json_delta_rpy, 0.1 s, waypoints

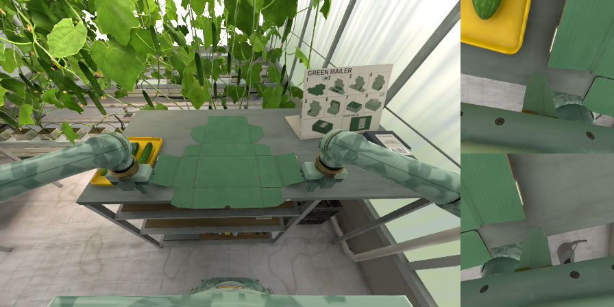R 413 -278 33, 1 -1 -100, 1 -100 1, 0. L 407 294 32, 1 1 -100, 1 -100 -1, 0. Base. Head 0 49. Camera 150 0 512, 66 0 -75, 0 -100 0

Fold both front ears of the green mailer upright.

{"right": {"position": {"x": -10.4, "y": 29.6, "z": -3.7}, "rotation": {"roll": 0.2, "pitch": 0.4, "yaw": 0.2}}, "left": {"position": {"x": -10.7, "y": -29.7, "z": -2.5}, "rotation": {"roll": -0.1, "pitch": 0.4, "yaw": -0.4}}, "base": {"forward": -0.1, "left": 0.4, "turn_left": 0.0}}
